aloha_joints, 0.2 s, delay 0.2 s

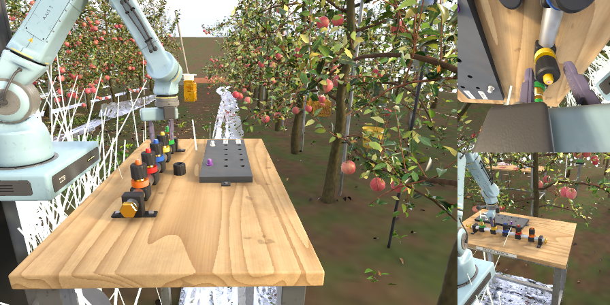R joints -20 29 -16 124 7 34 55, 469 53 940, 0 0 -100, -95 -32 0, 44. Torso joints 546. Camera 638 -800 1155, 1 95 -30, 100 -1 0
[-0.349, 0.499, -0.276, 2.157, 0.115, 0.595, 0.965, 0.61, 0.546]

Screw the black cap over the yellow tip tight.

[-0.196, 0.470, -0.037, 2.189, -0.120, 0.558, 0.350, 0.61, 0.546]
